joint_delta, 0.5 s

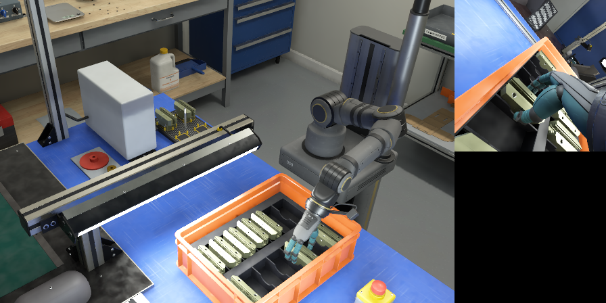R joints 94 -69 96 84 66 49 5, 524 308 75, 0 0 -100, 100 0 0, 52, tips 13 7 104, 17 71 106, 4 72 105. Torso joints 512. Base. Camera 1278 831 1051, -55 -59 -59, -75 66 3

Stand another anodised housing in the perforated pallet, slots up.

R500500500500500500500469t502535491i500476495m500485498 B500500500
